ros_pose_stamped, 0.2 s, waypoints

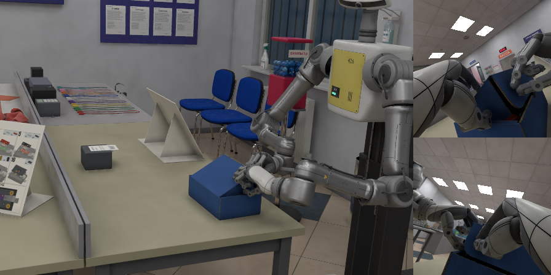R 515 154 116, 64 64 -44, 47 14 87, 0, tips 17 44 133, 18 57 135, 7 47 80, -10 44 71. L 578 195 105, 32 -72 -62, -53 41 -74, 21, tips 15 -28 130, 16 -83 135, 7 -47 80, -11 -43 71. Base. Camera 1156 1678 667, -28 -93 -25, -96 28 5
right_pose: {position: {x: 0.5146, y: 0.1540, z: 0.1156}, orientation: {x: 0.414, y: 0.739, z: 0.511, w: 0.144}}
right_gripper: {position: 0.0000}
right_thumb: {thumb_x: 0.0175, thumb_y: 0.0438, thumb_z: 0.1334}
right_index: {index_x: 0.0179, index_y: 0.0568, index_z: 0.1347}
right_middle: {middle_x: 0.0071, middle_y: 0.0472, middle_z: 0.0802}
right_ring: {ring_x: -0.0104, ring_y: 0.0435, ring_z: 0.0712}
left_pose: {position: {x: 0.5781, y: 0.1953, z: 0.1050}, orientation: {x: -0.327, y: 0.839, z: -0.434, w: 0.021}}
left_gripper: {position: 0.0207}
left_thumb: {thumb_x: 0.0152, thumb_y: -0.0278, thumb_z: 0.1305}
left_index: {index_x: 0.0158, index_y: -0.0826, index_z: 0.1348}
left_middle: {middle_x: 0.0070, middle_y: -0.0469, middle_z: 0.0802}
left_ring: {ring_x: -0.0107, ring_y: -0.0430, ring_z: 0.0711}
base: {forward: 0.0000, left: 0.0000, turn_left: 0.000}

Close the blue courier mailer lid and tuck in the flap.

right_pose: {position: {x: 0.5197, y: 0.1544, z: 0.1117}, orientation: {x: 0.404, y: 0.746, z: 0.513, w: 0.131}}
right_gripper: {position: 0.0002}
right_thumb: {thumb_x: 0.0166, thumb_y: 0.0414, thumb_z: 0.1342}
right_index: {index_x: 0.0160, index_y: 0.0630, index_z: 0.1368}
right_ring: {ring_x: -0.0106, ring_y: 0.0435, ring_z: 0.0715}
left_pose: {position: {x: 0.5796, y: 0.1906, z: 0.0932}, orientation: {x: -0.345, y: 0.861, z: -0.371, w: 0.049}}
left_gripper: {position: 0.0387}
left_thumb: {thumb_x: 0.0113, thumb_y: -0.0068, thumb_z: 0.1318}
left_index: {index_x: 0.0165, index_y: -0.0767, index_z: 0.1343}
left_middle: {middle_x: 0.0069, middle_y: -0.0470, middle_z: 0.0807}
left_ring: {ring_x: -0.0107, ring_y: -0.0430, ring_z: 0.0712}
base: {forward: 0.0001, left: 0.0000, turn_left: 0.000}
